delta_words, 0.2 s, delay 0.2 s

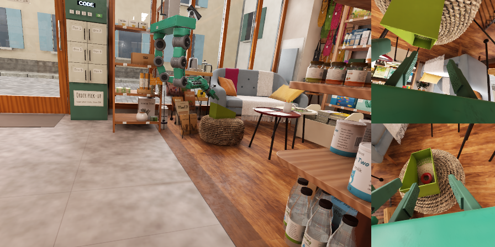R 349 293 2344, 69 63 36, 47 0 -88, 70. L 311 292 2466, 61 72 32, -47 0 88, 70. Base. Camera 380, 2 24 97, 100 -8 0

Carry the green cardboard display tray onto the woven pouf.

R left 1 up 3 near 1 tipaway 0 L left 1 up 3 tipaway 0
